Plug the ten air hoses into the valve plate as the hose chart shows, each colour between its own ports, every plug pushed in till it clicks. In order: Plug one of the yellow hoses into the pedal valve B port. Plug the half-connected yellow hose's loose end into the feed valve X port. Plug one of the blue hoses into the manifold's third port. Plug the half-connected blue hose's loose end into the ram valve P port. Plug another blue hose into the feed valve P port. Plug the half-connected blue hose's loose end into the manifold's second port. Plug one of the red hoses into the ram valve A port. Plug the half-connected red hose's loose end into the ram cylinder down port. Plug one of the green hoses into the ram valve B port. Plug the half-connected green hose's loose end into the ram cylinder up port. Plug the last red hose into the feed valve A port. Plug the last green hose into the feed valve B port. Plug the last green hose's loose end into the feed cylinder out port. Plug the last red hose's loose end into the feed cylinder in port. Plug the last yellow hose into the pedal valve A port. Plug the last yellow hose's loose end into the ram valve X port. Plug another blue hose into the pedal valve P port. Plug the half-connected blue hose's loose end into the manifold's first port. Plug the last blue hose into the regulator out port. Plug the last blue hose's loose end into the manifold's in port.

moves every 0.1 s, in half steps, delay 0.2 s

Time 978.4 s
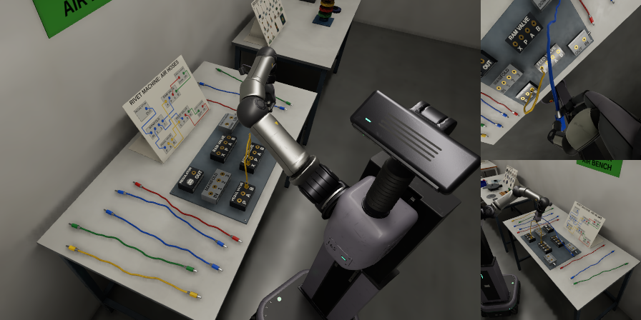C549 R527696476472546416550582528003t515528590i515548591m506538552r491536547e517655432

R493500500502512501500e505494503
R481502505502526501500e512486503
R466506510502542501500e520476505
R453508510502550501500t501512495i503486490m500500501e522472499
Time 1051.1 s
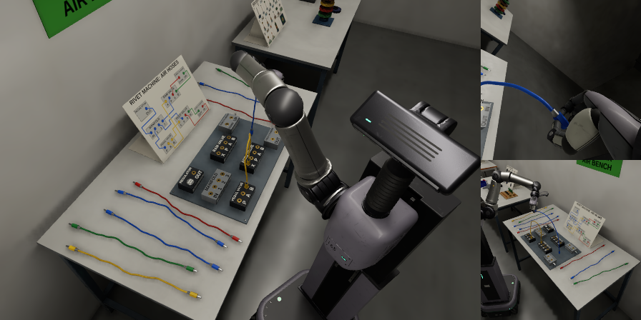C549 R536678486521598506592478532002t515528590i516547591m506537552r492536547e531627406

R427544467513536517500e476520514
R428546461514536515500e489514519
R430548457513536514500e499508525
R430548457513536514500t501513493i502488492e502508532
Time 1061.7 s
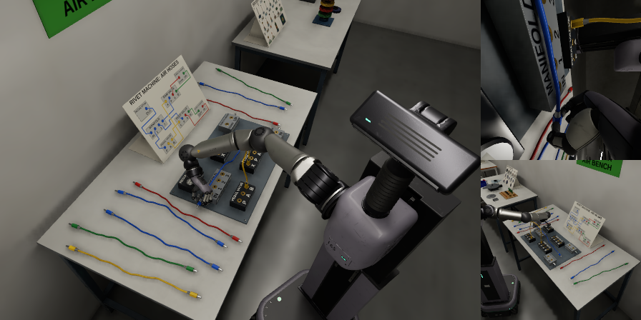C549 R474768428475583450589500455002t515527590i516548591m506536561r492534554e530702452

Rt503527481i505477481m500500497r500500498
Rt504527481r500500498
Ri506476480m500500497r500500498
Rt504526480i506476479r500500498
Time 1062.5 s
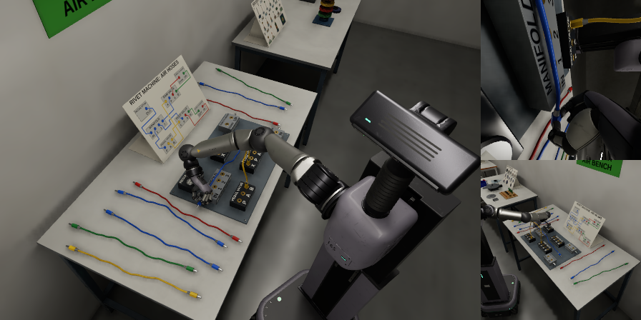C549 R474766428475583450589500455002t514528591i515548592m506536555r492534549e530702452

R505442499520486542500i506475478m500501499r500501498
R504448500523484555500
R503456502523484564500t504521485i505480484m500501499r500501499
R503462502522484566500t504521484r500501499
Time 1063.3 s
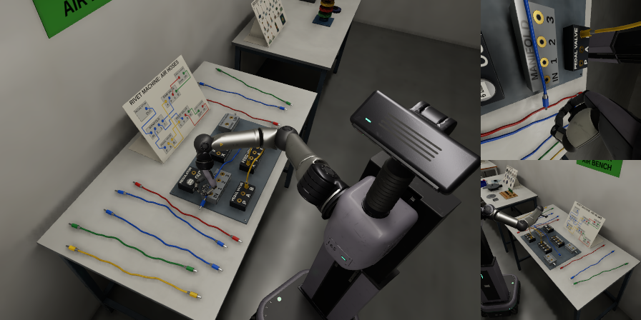C549 R473751429435564458575561476000t515535590i517541590m506538553r492536547e555709459

R501492498503496511500t502513492i503489492m500501498r500501499
Rt502511492i503491492r500501498
Rt502510493i503492493
Rt501508494i502494495m500501498r500501498
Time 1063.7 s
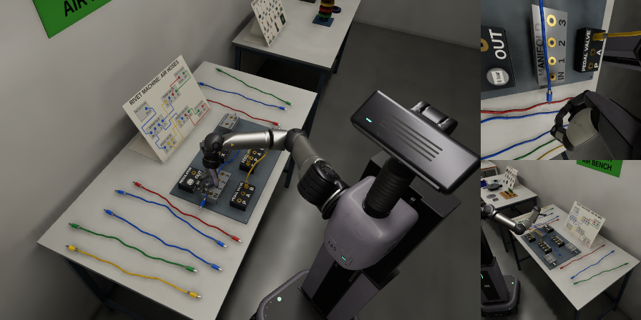C549 R474749429431559458570568479000t515535590i516541590m506539551r492537546e560710459

R501486498t501505495i502497496m500500499r500500499
R501464498t500495500i500507500m500500503r500498503
R499438497504496493500t499485501i498517502m500498509r500498505
R499418497508490482500t499481502i496520503r500498507
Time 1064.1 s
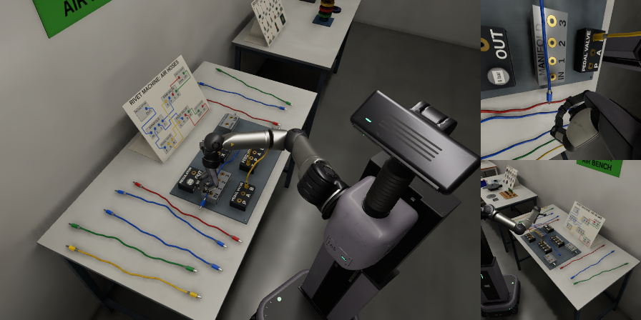C549 R474746429431559458571568479000t514533589i519545590m506538552r492536547e560710460

R499418497516484465500t499487501
R500436500519478451500i498505500m499500505r500499505
R506462506524476440500t500499500r500500504
R514480515524478435500t501501500i499499500r500500503e409434482
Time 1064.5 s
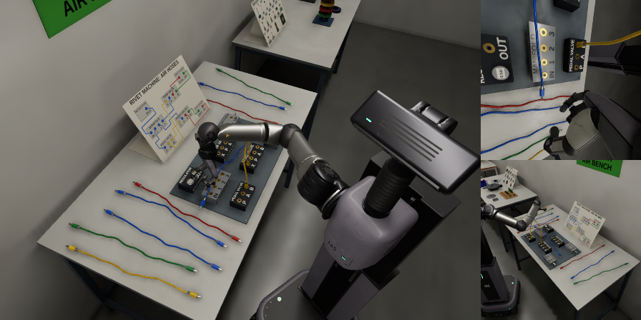C549 R474735429445571457582557489019t513517590i515562592m506537560r492534553e550703460

R523490520517486436500e428440481
R526494522504498442500e451444485
R525498517492510449500t500501500i500499500e465450489
R513500505480528463500t500501500e481464493
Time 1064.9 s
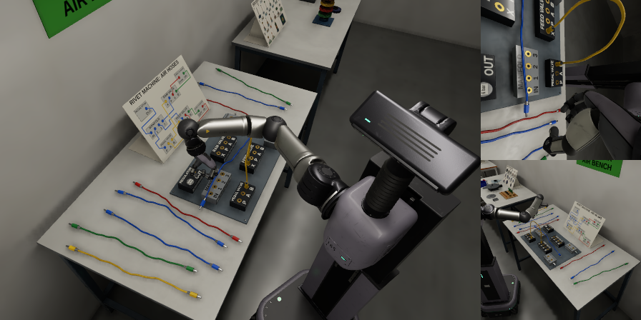C549 R478733433478590461597524502018t514518590i514561592m505537563r492534556e537693457

R500506488471544474500e495482497
R489526475471554486500t500501500i500499499e499494502
R481550468477552489500e501502498
R482574471486540492500i500499500e494508494
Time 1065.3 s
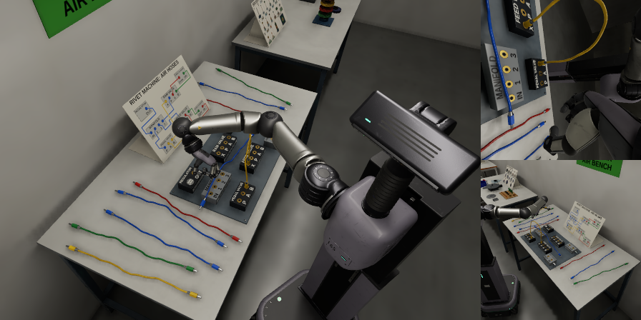C549 R479736431485586451597504476017t514519590i514560591m505537563r492534556e535688456

R486584476493526496500
R491580483
R496568491
R499544497
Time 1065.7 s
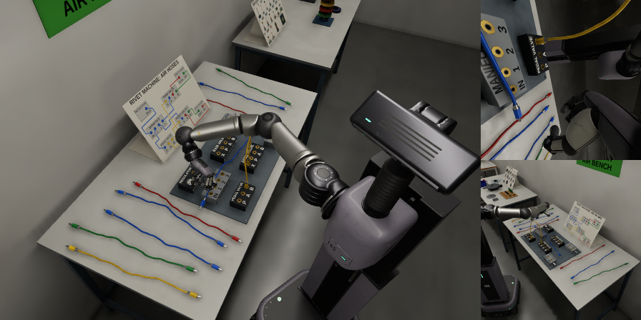C549 R476747428480584450592499462016t514519590i514559592m505537563r492534556e533690455

R501522498502500501500
hold
hold
hold
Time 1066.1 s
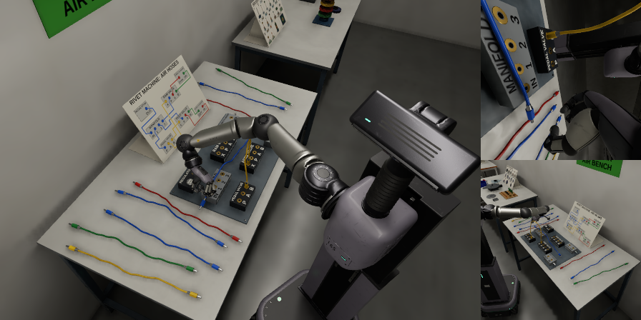C549 R476753427479584450592500461016t514520590i514559592m505537563r492534556e532690455

R502520497500498500500
R503542495497496501500
R501558494
R501558494496496502500
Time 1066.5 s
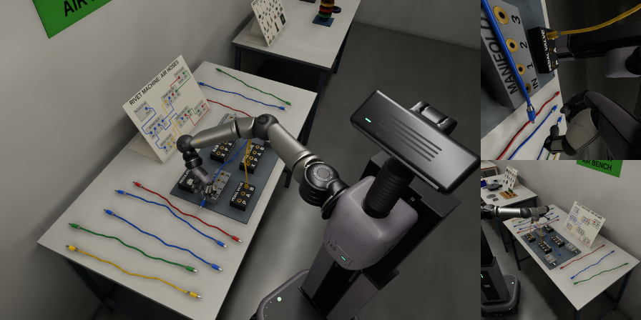C549 R476756427480584450593500462016t514520590i514559592m505537563r492534556e530690454

R500552496
R504546498
R503536499
R501528498
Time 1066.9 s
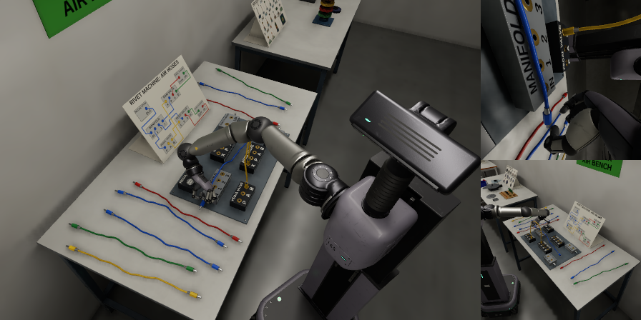C549 R477766427480583448593500464016t514520590i514559592m505537563r492534556e526691451

R501516498
hold
hold
hold
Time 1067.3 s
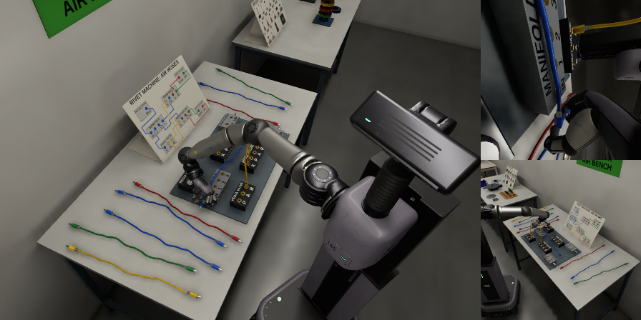C549 R476769426480583448593500464016t514520590i514559592m505537563r492534556e524691449

R502496501t500504500i500496500
R501496503i500495500
Rt500504500i500495500
Ri500495500
Rt501502500i501495500
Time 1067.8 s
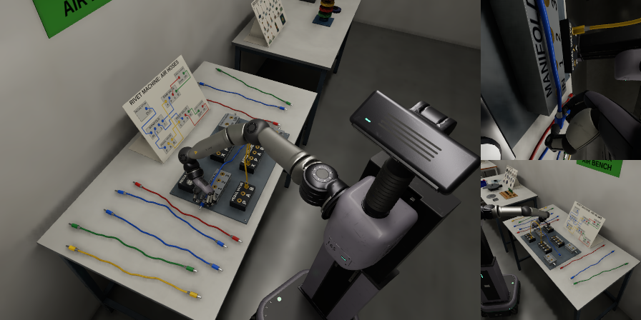C549 R476769427480583448593500464010t514523590i514555592m505537562r492534556e524691450

Rt501502500i501495500
Rt500503500i501495500
Rt500501500
Rt501509496i502491494m500500499r500500499
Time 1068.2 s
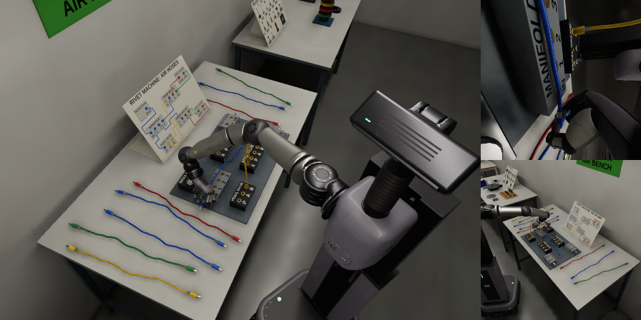C549 R476769427480583448593500464005t515525591i515550592m505537562r492534556e524691450

Rt502519489i504482486m500500497r500500497
Rt504525482i505478480
Rt503524483m500500497r500500498
Rt503525483i506476480m500500497r500500498
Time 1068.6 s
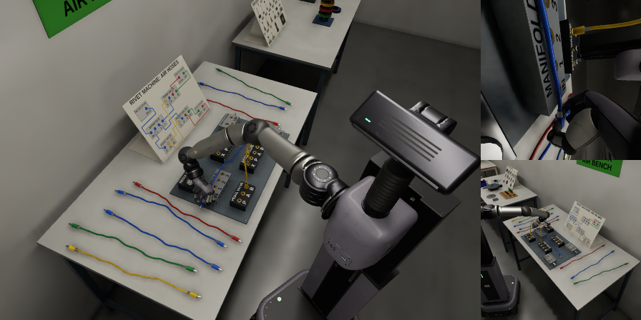C549 R476769427480583448593500464001t516528589i516548591m505537560r492534553e524691450

Rt502524485r500500498
Rt502521487i506477482m500500497r500500498
Rt501517491i505480485r500500498
Rt500513494i504483489m500500498r500500498
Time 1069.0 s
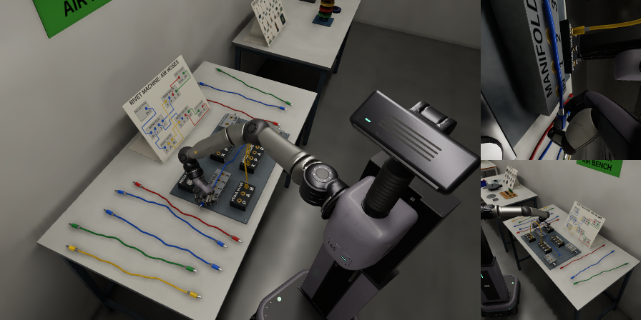C549 R476769427480583448593500464000t516530588i515548592m505537557r492534551e524691450

Rt500509496i503486491m500500498r500500498
Rm500500498r500501498
Rm500500498r500501498
Rt500512495m500501498
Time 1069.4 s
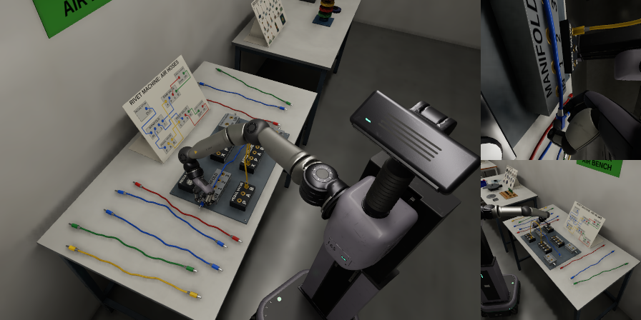C549 R477769427480583448593500464002t516528589i515548592m505537554r492534548e524691450

hold
Rt500513494i503485490r500501499
hold
Rt501514493i503484489
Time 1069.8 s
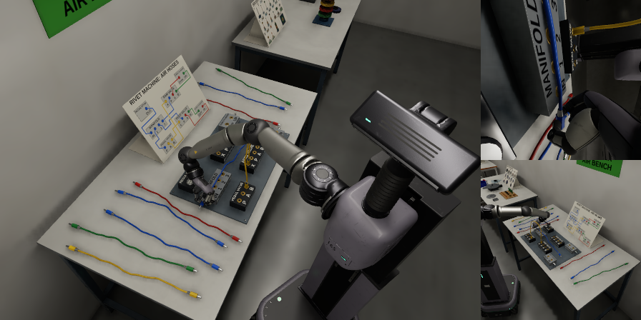C549 R476769427480583448593500464002t515528590i516548592m505538552r492535547e524691450

hold
Rt501515492i503484488
Rt501516492i503483488
Ri503483487
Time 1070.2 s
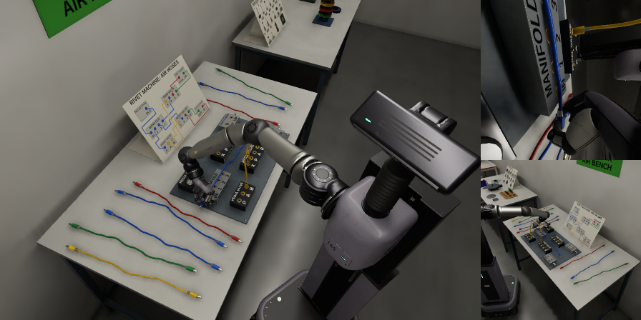C549 R476769427480583448593500464002t515528589i516548592m505538552r492536546e524691450

Rt501512495i502487492
Rt500503499i500496498
Rt500499500i500501500
Rt500498500i500502500
Rt500497500i500503500
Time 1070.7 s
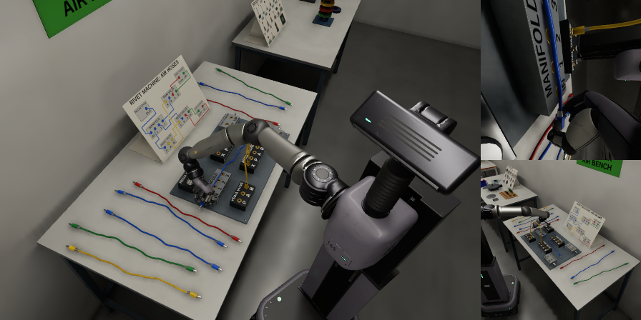C549 R476769427480583448593500464004t515527590i515549592m505538552r492536546e524691450

Rt500496501i500503500
Rt500497500
Rt500500499i500503500m500499504r500499503
Rt500501500i499502499m500499505r500499504
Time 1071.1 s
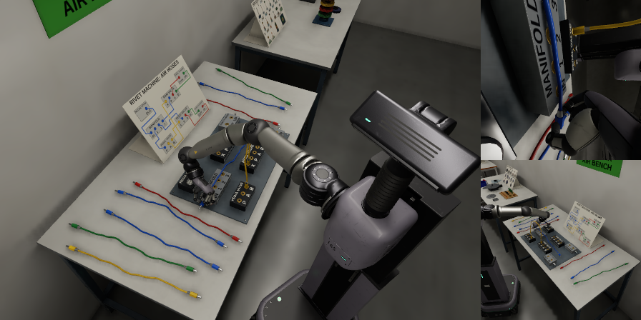C549 R476769427480583448593500464010t515523590i516553592m505538552r492536547e524691450

Ri499502499m500500505r500499504
Rm500500505r500499505
R503496499m500500505r500499505
Rm500499504
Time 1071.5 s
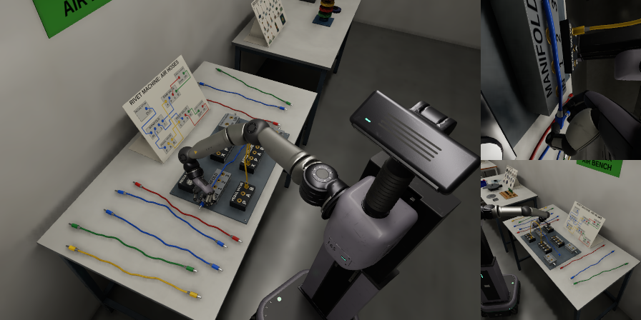C549 R476769427480583448593500464010t515524590i515555592m505537558r492534552e524691450

Rm500500502
R503496499m500500501
hold
hold
hold
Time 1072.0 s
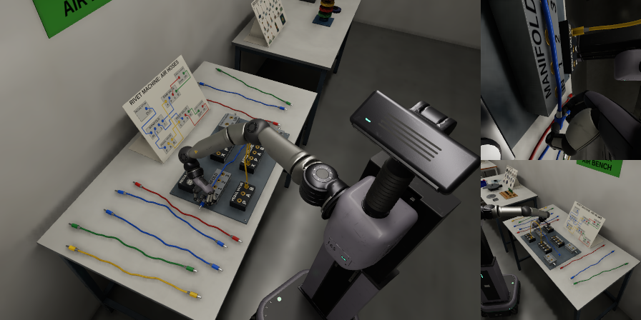C549 R477768427480583448593500464009t515524590i515555592m505537562r492534555e525691450

Rt500505500i501495500
hold
Ri501495500
Rt500498500i500499500
Rt501509495i502489494m500500499r500500499
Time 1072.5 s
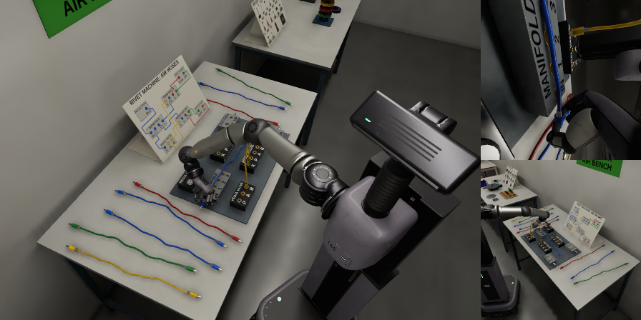C549 R477768427480583448593500464004t515527591i515552592m505537562r492534555e525691450

Rt502520487i504481486m500500497r500500497
Rt504525482i505478482
Rm500500497
Rt503527480i505477482m500500497r500500498
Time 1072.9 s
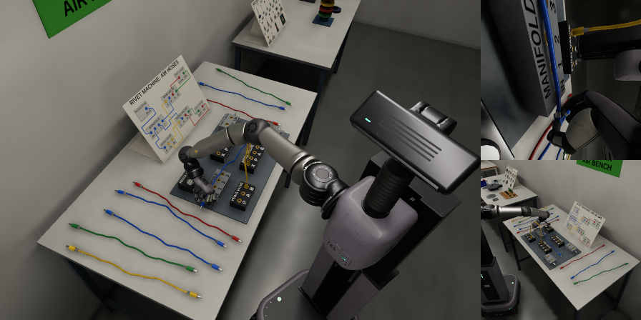C549 R477768427480583448593500464003t515528590i516549591m505537560r492534553e525691450

Rr500500498
Rm500500497r500500498
Rt502526478r500500498
hold
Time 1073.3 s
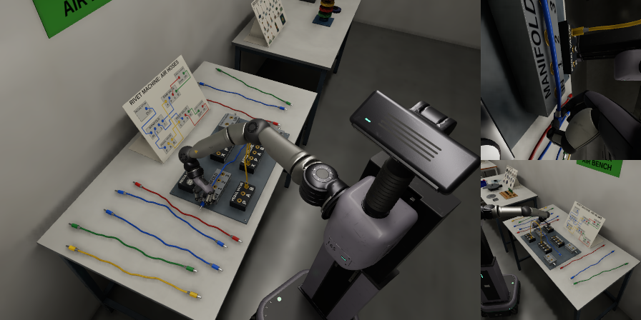C549 R477768427480583448593500464002t517528591i516549591m505537557r492534551e525691450

Rt502526479i505477482m500500498r500501498
Rt500514492i502487493m500500499r500500499
Rt500499500i500499500m500500501r500500501
Rt500498500i499501500
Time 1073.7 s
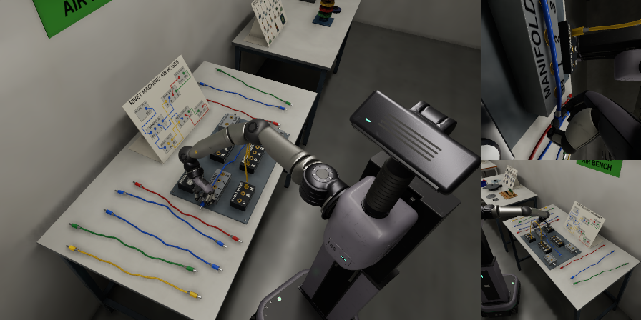C549 R477768427480583448593500464002t517528591i516549591m505537554r492534548e525691450

Rt500497500i499503500
Rt500496499i499504499
Rt499491499i499509499m500500502r500500502
Rt498493499i499507500m500500504r500499504
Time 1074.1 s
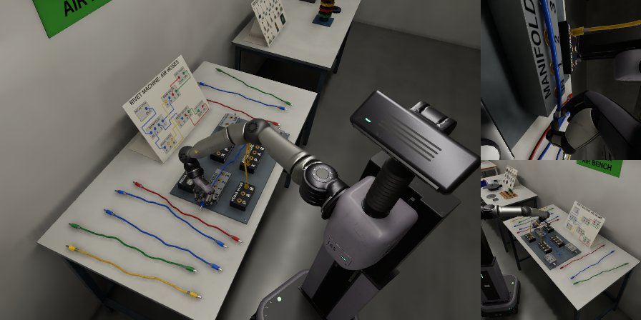C549 R477768427480583448593500464006t517525591i515552591m505537556r492534550e525691450

Rt498497500m500500505r500500504
Rt498500500m500500504r500500503
Rm500500503r500500502
hold
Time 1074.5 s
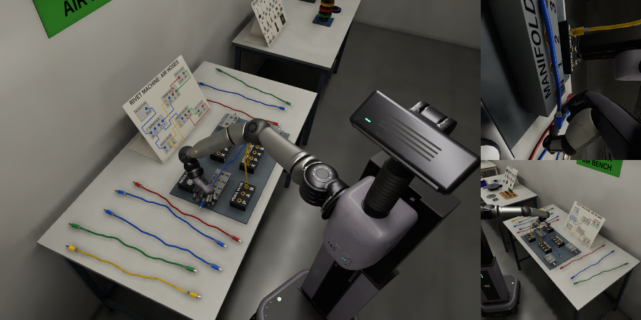C549 R477768427480583448593500464016t515519591i514559591m505537561r492534554e525691450

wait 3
R501500498503498506500
R501500498507496516500
R501498498511494525500
R501498498512494530500
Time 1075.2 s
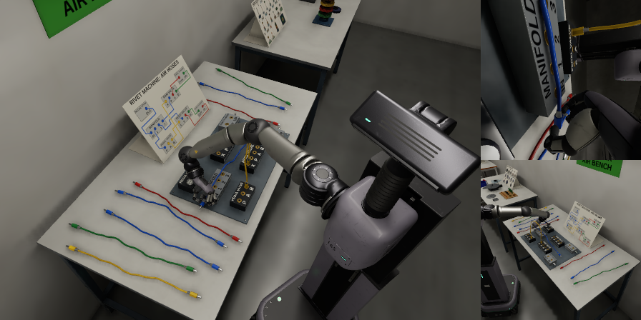C549 R477769427479583449593502464016t514519591i514559591m505537562r492534555e526691451

R504498498513494533500
R502498497515494534500
R501498498513496526500
hold
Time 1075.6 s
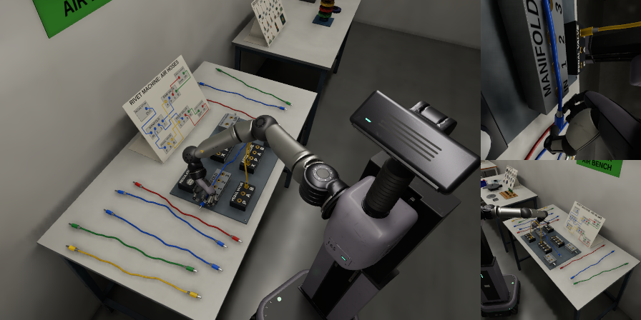C549 R476769427465582455592523469016t514519591i514559591m505537562r492534555e534691456

R501498498503498506500
hold
hold
hold
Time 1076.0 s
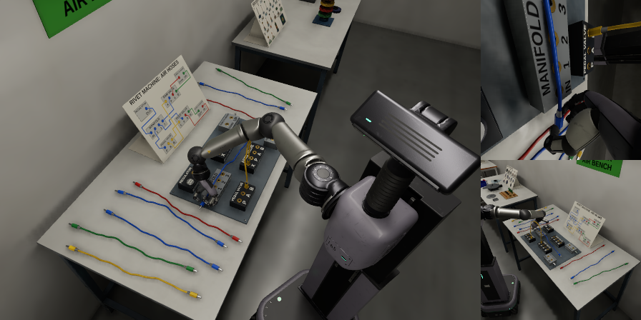C549 R476769428460581457591530471016t514519591i514559591m505537562r492534555e537690457

R499498497t500505500i500495500
hold
Ri500495500
R499500497t500502500i500495500
Rt500502500i500495500
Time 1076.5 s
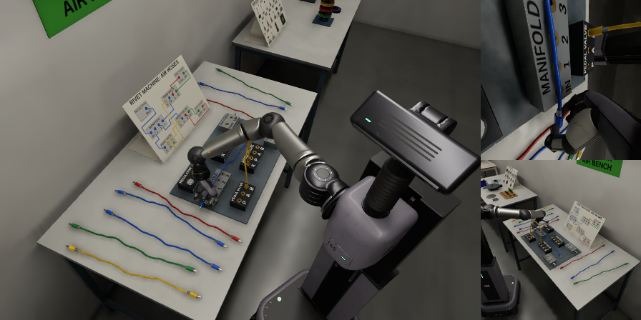C549 R476768427459581457591530471010t514523591i514555591m505537562r492534555e537690457

Rt500502500i500495500
Rt500503500i500495500
Rt500503500i500497500
Rt501509495i502491494m500500499r500500499
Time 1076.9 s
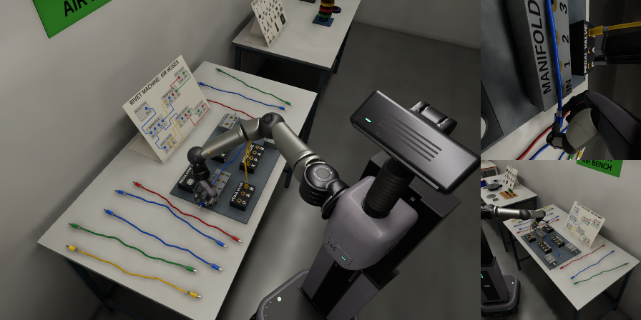C549 R476769427460581457591530471005t514526591i515550592m505537562r492534555e537690457

Rt502519488i504482486m500500497r500500498
Rt504525481i506477479r500500497
Ri506477481m500500497
Rt504527480i506475480m500500497r500500498
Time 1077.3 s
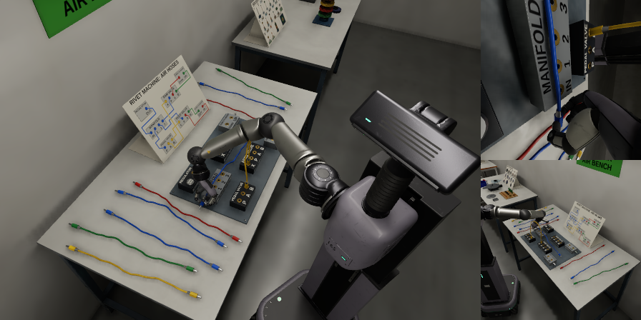C549 R476769427460581457591530471003t514527591i516548591m505537560r492534554e537690457

Rr500500498
Ri506475479m500500497r500500498
hold
Rm500500498r500500498
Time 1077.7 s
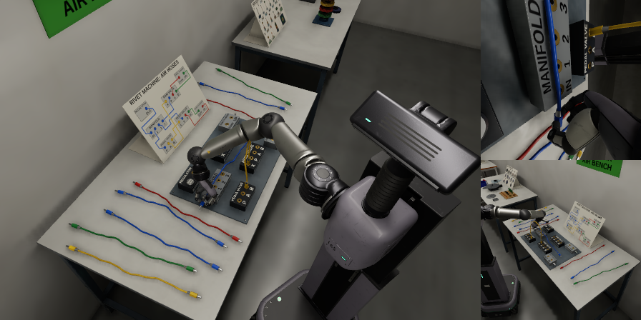C549 R476769427460581457591530471002t515528591i515549592m505537556r492534550e537690457

hold
Rt504526479i506475478m500501498r500501498
hold
hold
hold
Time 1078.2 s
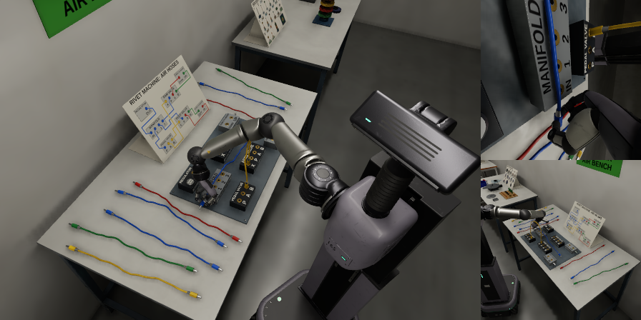C549 R476769427460581457591530471002t515528591i515549592m505538553r492534548e537690457

Rr500501499
hold
hold
hold
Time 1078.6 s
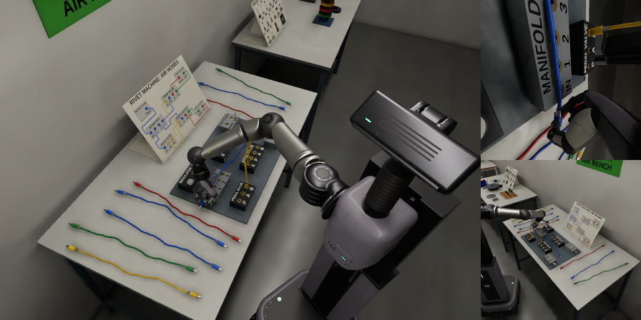C549 R476769427460581457591530471003t516528592i516548592m505538553r492535547e537690457

R501478498
R501456498501500503500
R501436498505496515500
R503428499511492529500
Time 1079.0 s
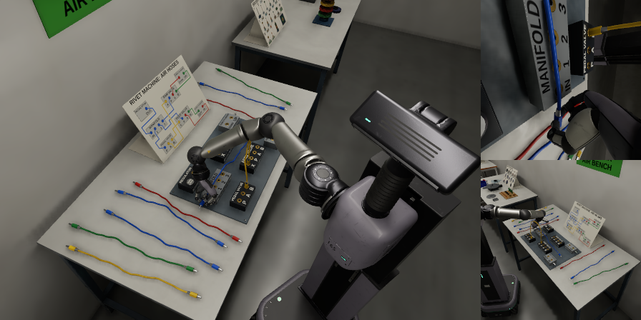C549 R476765427459580457591531471003t516528592i515548592m505538553r492536547e538690458

R503432499512486546500
R504440500511484557500e585492524
R503450502508482565500
R505456503510484566500
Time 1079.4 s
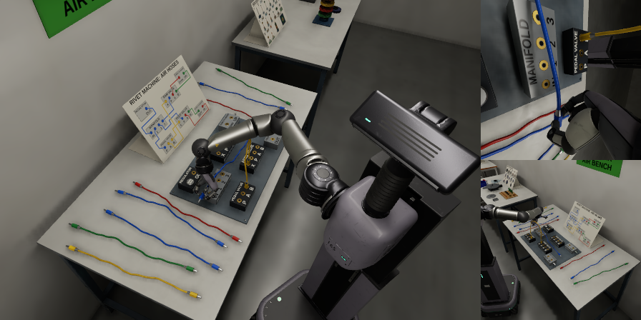C549 R476754428442570458581555481003t516528592i515548592m505538553r492536547e549689462

R504460505518484564500
R503462506528482560500
R504466509540480551500
R506472513550478538500
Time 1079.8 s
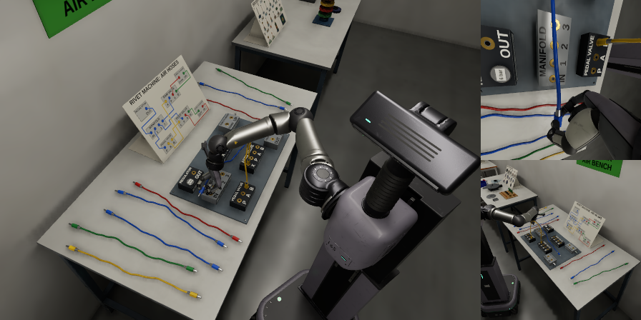C549 R476747429426552458560579493002t516528592i515548592m505538553r492536547e564689464

R509480517559482518500
R511490520566488501500
R511496525568492491500
R512500528570494487500
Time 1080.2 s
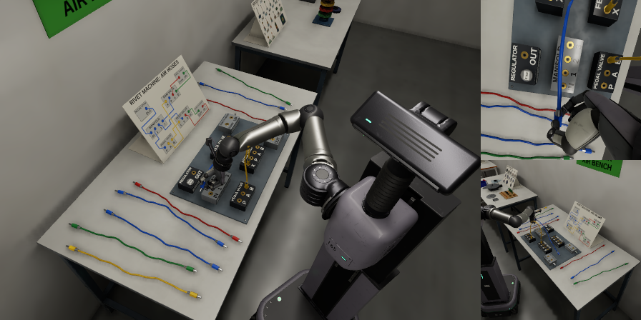C549 R477744433423555468547583529002t516528591i515548592m505538553r492536547e568684464

R516500532569494485500
R521498535569494485500
R526498538569494485500t501526478r499501500
R530498540568494486500
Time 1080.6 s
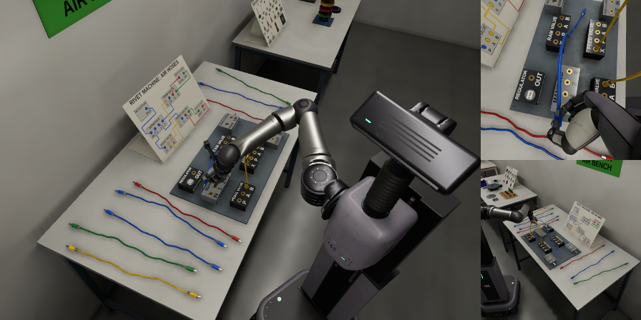C549 R480745439429570490551561560002t517528591i515548592m505538553r492536547e561678463

R533502542567494488500
R537506547566496490500e463476492
R542514552563496491500e460480489
R542522555561496494500
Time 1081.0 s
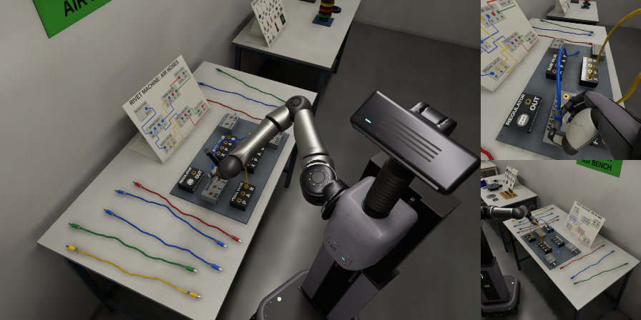C549 R485745447434574512552534578002t515528591i515549592m505538553r491536547e555675462

R542532555553498496500
R540536555545500498500
R533538551530500501500
R524534546t505525480i506474477
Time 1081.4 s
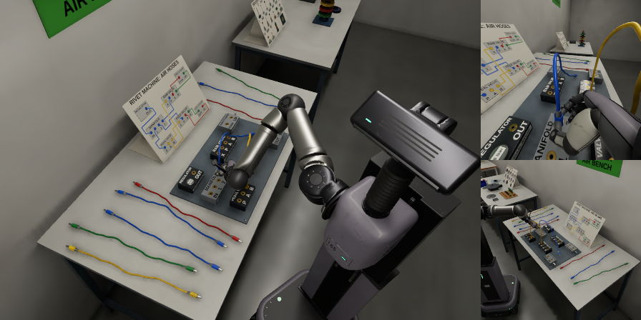C549 R492750457435568534551506586002t513529591i515549593m505538553r491536547e549673460

R515524530506500501500
hold
hold
hold
